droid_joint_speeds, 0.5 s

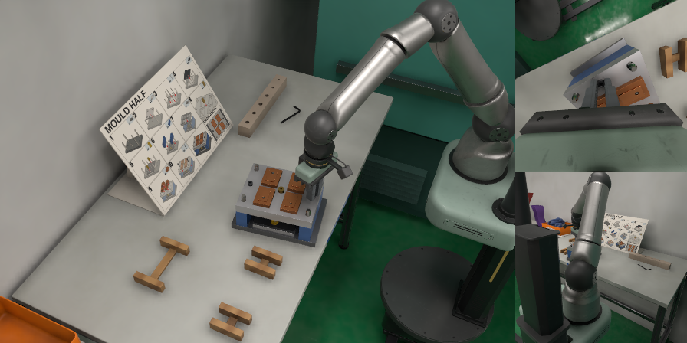R joints -19 33 37 97 -23 58 -98, 408 383 977, 1 0 -100, 30 95 0, 12. Torso joints 510. Base. Camera 140 1263 1991, 30 -63 -72, -90 -43 0

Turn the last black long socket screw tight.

[-0.31, -0.09, -0.45, 0.00, 0.29, -0.07, 1.77, 1.00, 0.000, 0.000, 0.000, 0.000]
